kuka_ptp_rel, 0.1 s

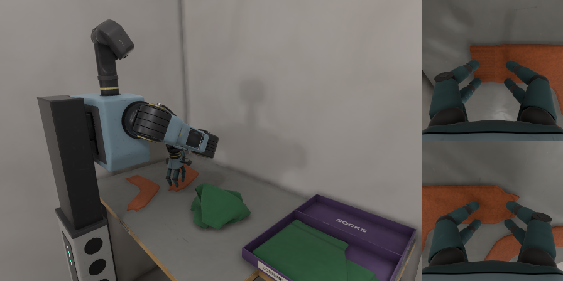R joints 62 -3 -93 78 -117 83 59, 374 102 33, 0 0 -100, -91 -41 0, 43, tips 19 -29 131, 19 30 131, -19 30 131, -19 -30 131. L joints 43 33 -35 63 45 -90 91, 555 337 33, 0 0 -100, -16 -99 0, 43, tips 19 30 131, 19 -30 131, -19 -30 131, -19 30 131. Torso joints 744. Base. Camera -284 -859 574, 66 70 -27, 72 -69 -3

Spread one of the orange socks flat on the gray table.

R: PTP_REL {A1 -0.14, A2 -0.08, A3 -0.11, A4 -0.33, A5 -0.09, A6 -0.22, A7 -0.15}
R: GRIP(43.5)
L: PTP_REL {A1 -0.05, A2 -0.08, A3 -0.03, A4 -0.26, A5 -0.05, A6 0.24, A7 -0.11}
L: GRIP(44.3)
